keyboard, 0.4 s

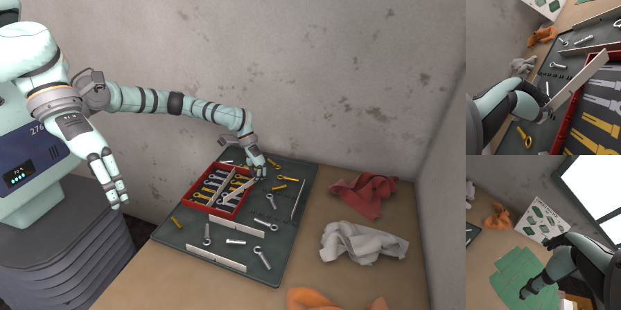R -203 256 316, 0 100 0, 68 0 -73, 81, tips 13 -10 103, 18 89 104, 3 90 105. L 52 569 708, -2 100 2, -63 -3 78, 0, tips 13 -33 104, 20 -45 105, 5 -44 105. Camera 1439, -2 56 83, 100 4 0

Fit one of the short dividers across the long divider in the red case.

L> a26 s19 i2 e16 j1
